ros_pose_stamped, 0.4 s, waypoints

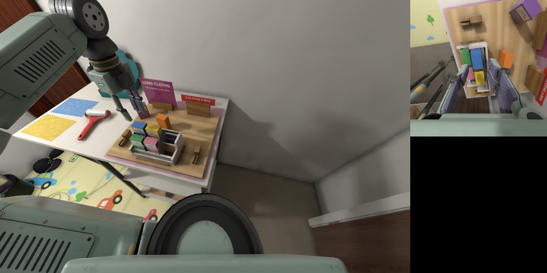R 592 243 196, 0 -1 -100, 92 -39 0, 41. Base. Camera 232 0 501, 63 0 -78, 0 -100 0
pose: {position: {x: 0.5922, y: 0.2429, z: 0.1956}, orientation: {x: 0.834, y: 0.552, z: -0.003, w: 0.004}}
gripper: {position: 0.0414}
base: {forward: 0.0000, left: 0.0000, turn_left: 0.000}

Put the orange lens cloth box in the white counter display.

pose: {position: {x: 0.6044, y: 0.2355, z: 0.2070}, orientation: {x: 0.933, y: 0.361, z: -0.002, w: 0.001}}
base: {forward: -0.0001, left: 0.0001, turn_left: 0.000}
